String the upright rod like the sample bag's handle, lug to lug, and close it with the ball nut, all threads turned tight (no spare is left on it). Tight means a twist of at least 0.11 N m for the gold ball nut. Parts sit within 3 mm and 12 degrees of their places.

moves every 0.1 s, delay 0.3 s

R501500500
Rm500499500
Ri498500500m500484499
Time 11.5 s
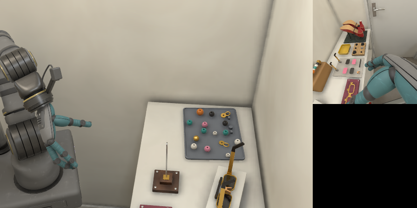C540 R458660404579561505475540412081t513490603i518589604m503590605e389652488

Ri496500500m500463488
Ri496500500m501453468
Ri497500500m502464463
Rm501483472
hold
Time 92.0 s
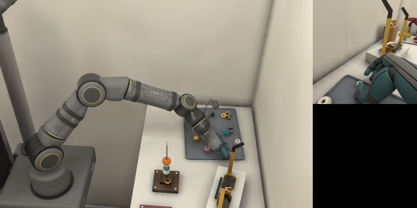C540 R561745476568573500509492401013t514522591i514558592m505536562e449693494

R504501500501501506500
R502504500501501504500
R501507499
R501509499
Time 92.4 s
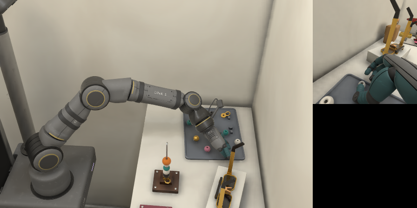C540 R562745477562578501509494401015t514520591i514559592m505536562e452695493

R501508500
R500506502
R499503504
R499501506
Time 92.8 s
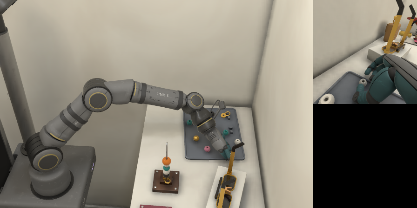C540 R562747477560580501508495400015t514520591i514559592m505536562e454696492

R499500508
R499500509
R499500509
R499499507
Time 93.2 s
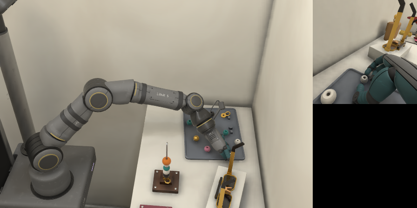C540 R562749478560580501508495400015t514520591i514559592m505536562e454697493

hold
R500500500
R500501496
R500501495
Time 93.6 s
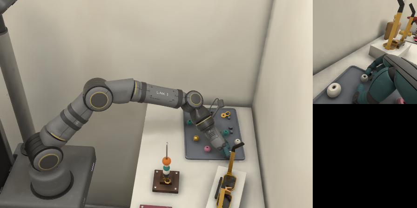C540 R562749481560580501508495400015t514520591i514559592m505536562e454697494

R500501494
hold
hold
hold
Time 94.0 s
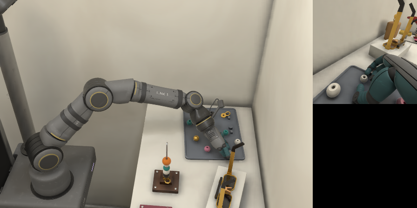C540 R562749480560580501508495400015t514520591i514559592m505536562e454697494

hold
Rt501506500i501495500
Rt501510500
R501499499i501495500
Rt500501500i501495500
Rt500499500i501495500
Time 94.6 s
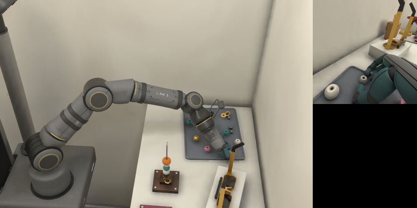C540 R562749480560580501508495400011t514523591i514556592m505536562e454697494

R500500500t499495499i500498499
Rt500500498i500498498m500500498
Rt500504497i500497497m500500497
Rt501506498i501494498
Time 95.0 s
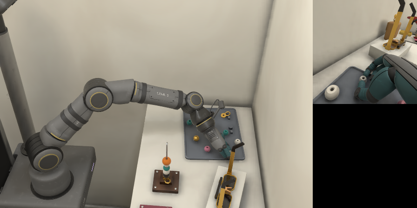C540 R562749480560580501508495400005t515527591i515551592m505536562e454697494

Rm500500497
Ri501494498m500500497
Rt501506498i501494497
Rt500506498i501493497m500500497
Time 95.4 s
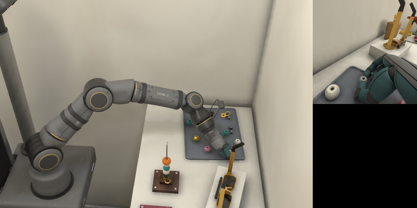C540 R562749480560580501508495400004t515526590i515550591m506536560e454697494

hold
hold
Rm500500498
R500496499
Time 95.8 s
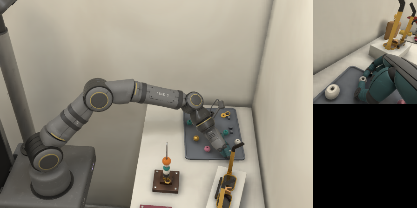C540 R562749480560580501508495400004t515526590i516549591m506536557e454697494

R500488499
R500484499m500501499
hold
hold
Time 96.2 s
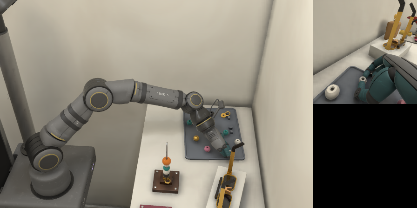C540 R562749480560580501508495400004t514526591i515549592m506537554e454697494

hold
hold
hold
R492484495500498500500
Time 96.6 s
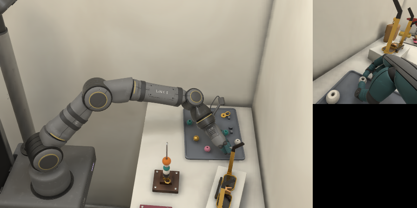C540 R562745480560580501508495400005t514526591i515549592m506537553e453696493

R482470489500497500500
R469457482500495500500
R459454476500494500500
R453454472500493500500
R450455470500493501500
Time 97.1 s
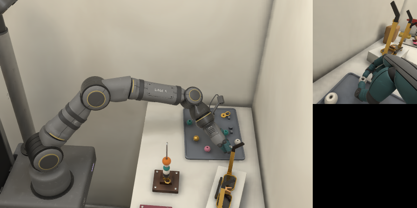C540 R559740478560580502510495401005t514526591i515549592m506537553e448690491

R450456471500492501500
R450456471500492501500
R450455470500492501500
R449455470500493500500
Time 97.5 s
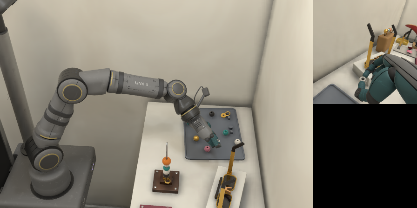C540 R545725470560580506518494402005t514526591i515549592m506537553e431678482

R449455470500493500500
R450457471500493500500
R451465471500493501500
R453476473500493501500
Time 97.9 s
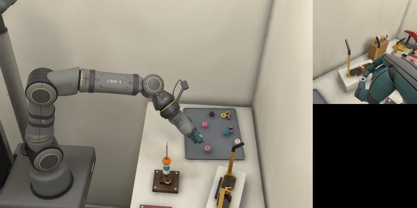C540 R529711461559580512526494404005t514526591i515549592m506537553e412674471

R463492478500494501500
R474503485
R486508491
hold
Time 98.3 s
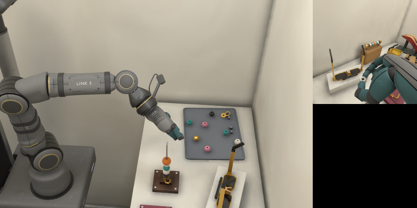C540 R515701453558580516533494406005t514526591i515549592m506537553e399675464

hold
hold
hold
hold
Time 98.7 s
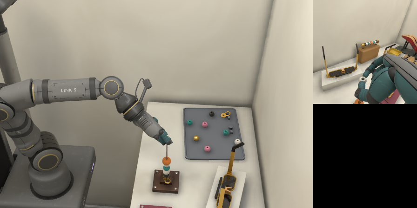C540 R508702449558580518536495407005t514526591i515549592m506537553e392677460

hold
R501500500
R502500500
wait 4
R500505499
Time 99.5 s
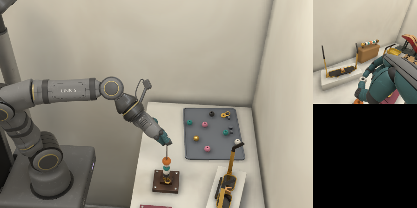C540 R508702449558580517536495407005t514526591i515549592m506537553e392677460

R499510499
R499517499
R500523500
R501533500
R501541500
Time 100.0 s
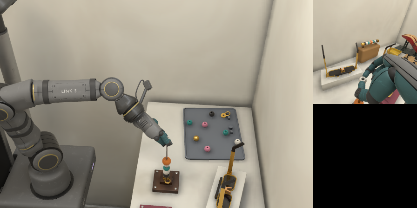C540 R508704449557580517536495407005t514526591i515549592m506537553e392677460

R500541499
R500535499e502500501
R500523499e501500499
Re501500499
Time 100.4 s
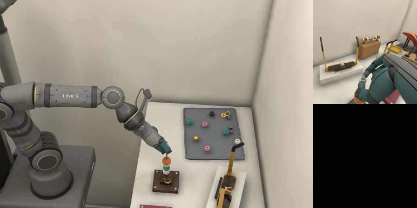C540 R508714449558580517536494407005t514526591i515549592m506537553e392677462

hold
hold
hold
hold
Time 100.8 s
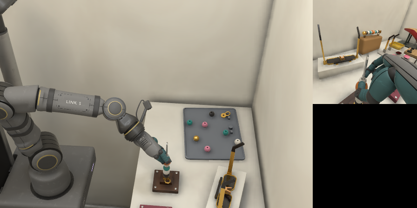C540 R508722449558580518536495407005t514526591i515549592m506537553e392677462

Rt501503499i501497498
Rt499500500i500499500
Rt500499500i500501500
Rt500498500i500502500
Rt500497500i500503500
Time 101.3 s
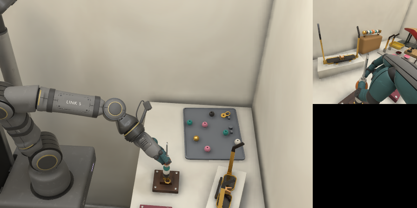C540 R508722449558580517536495407005t515526591i516549592m506537553e392677462

Rt500497500i500503500
Rt499492500i498509500m500499503
Rt499494500i498509500m500500505
Rt500496500m500500505
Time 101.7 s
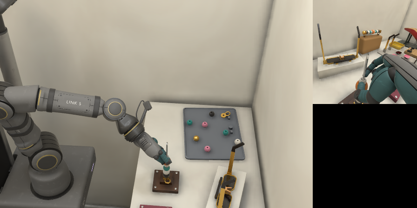C540 R508722449558580517536495407009t514523591i516552592m506537553e392677462

Rm500500505
Rm500500504
Rm500500503
Rm500500502
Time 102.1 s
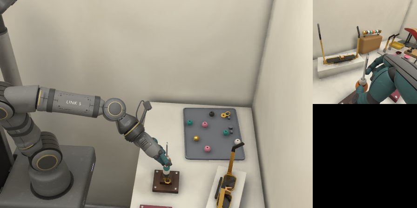C540 R508722449558580517536495407019t514517591i514560592m506537558e392677462

R500500500
R497499498
R491496496
R481493498
R471492505501499499500
R469497520502497499500
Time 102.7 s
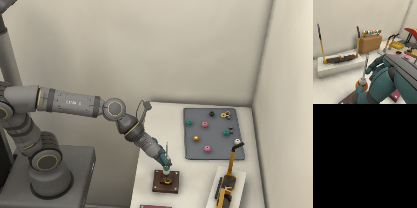C540 R508722449558580517536495407019t514517591i514561592m506537562e391677461

R474506538502495498500
R493513550502494498500
R516518551503494498500e519490508
R537519547503494498500e541482515
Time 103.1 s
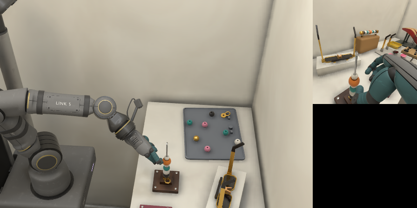C540 R501720451558579519537495407019t514517591i514561592m506537562e384680459

R551520541503494498500
R558519538503494498500
R561519536503494498500
R562518535503494498500
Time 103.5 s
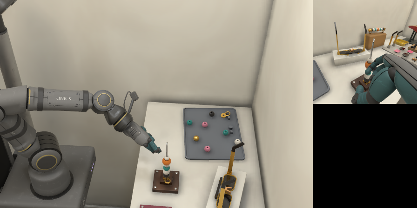C540 R504725468559577525543496410019t514517591i514561592m506537562e390677463

R562518534503494497500
R562518534503494497500
R562518534503494497500
R560518532503494497500
